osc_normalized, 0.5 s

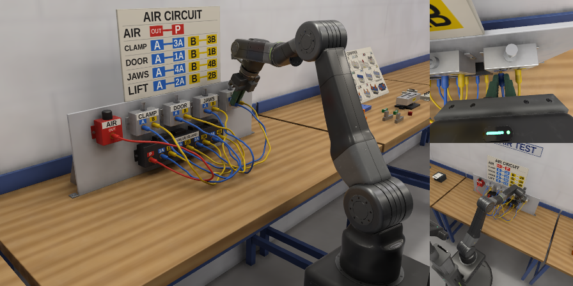R 738 -150 188, 48 5 -88, 10 -100 -1, 12. Base. Camera -362 846 555, 73 -59 -34, -63 -77 -1

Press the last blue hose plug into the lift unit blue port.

[0.042, 0.007, 0.004, 0.000, 0.000, 0.000, 0.99, -0.002, 0.000, 0.000]
